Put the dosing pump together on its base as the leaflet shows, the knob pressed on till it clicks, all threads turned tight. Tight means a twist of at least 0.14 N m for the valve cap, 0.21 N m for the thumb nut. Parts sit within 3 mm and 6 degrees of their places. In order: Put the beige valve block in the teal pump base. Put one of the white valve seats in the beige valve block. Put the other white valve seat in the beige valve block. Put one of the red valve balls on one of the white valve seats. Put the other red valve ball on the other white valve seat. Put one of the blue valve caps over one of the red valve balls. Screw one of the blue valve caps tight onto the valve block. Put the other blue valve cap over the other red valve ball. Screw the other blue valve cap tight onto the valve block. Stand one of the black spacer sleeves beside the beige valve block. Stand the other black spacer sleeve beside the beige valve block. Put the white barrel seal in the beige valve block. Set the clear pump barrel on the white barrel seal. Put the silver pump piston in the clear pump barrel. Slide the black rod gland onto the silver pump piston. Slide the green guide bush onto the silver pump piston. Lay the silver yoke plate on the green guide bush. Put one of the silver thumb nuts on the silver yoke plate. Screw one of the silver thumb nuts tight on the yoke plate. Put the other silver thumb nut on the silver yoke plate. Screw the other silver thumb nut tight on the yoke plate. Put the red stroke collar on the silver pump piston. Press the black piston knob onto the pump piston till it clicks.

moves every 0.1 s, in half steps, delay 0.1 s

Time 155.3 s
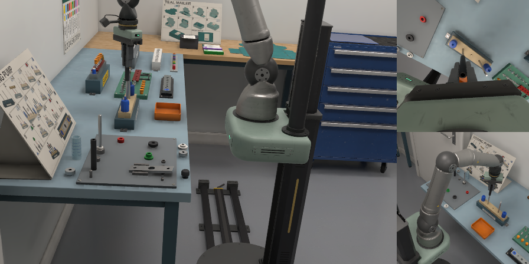C522 R443597643500600500433501574015e525502637

R497500503
R500500500
R503500495
R499500498
R496500501
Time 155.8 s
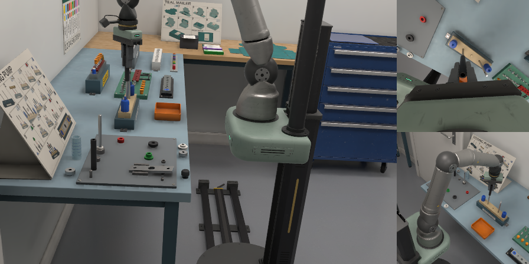C522 R443597642500600500433500574015e525502637

R500500500
R503500497
R499500498
R494500500
R498500501
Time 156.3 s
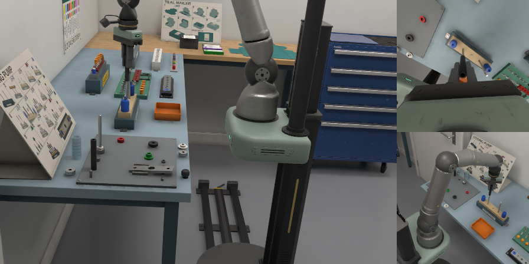C522 R443597642500600500433500574015e525502637

R504500501
hold
R498500499
hold
hold
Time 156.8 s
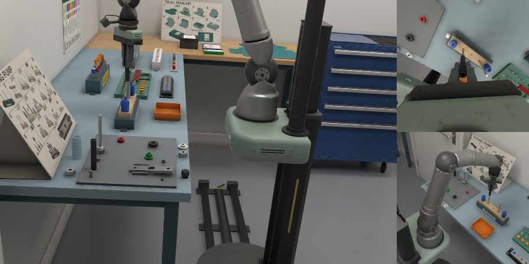C522 R443597643500600500433500574015e525502637

hold
R500502500
R500506500
R500508500
R500508500
